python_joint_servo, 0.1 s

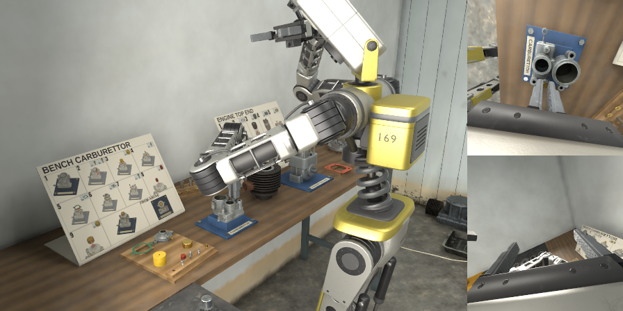R joints 83 10 -30 127 -112 72 44, 294 82 1421, 27 96 -7, 95 -27 -15, 110. L joints 57 37 -70 110 -115 98 150, 391 128 923, 0 0 -100, 99 -12 0, 10. Torso joints 478. Base. Camera -371 1106 1482, 58 -75 -33, -79 -61 -2
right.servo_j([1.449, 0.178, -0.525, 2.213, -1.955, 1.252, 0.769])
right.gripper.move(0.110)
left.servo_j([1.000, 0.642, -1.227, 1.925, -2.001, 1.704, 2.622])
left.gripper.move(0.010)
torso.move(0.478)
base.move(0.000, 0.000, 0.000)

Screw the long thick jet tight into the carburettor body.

right.servo_j([1.449, 0.179, -0.524, 2.213, -1.954, 1.252, 0.768])
left.servo_j([1.062, 0.657, -1.306, 1.927, -1.966, 1.653, 2.159])
left.gripper.move(0.000)
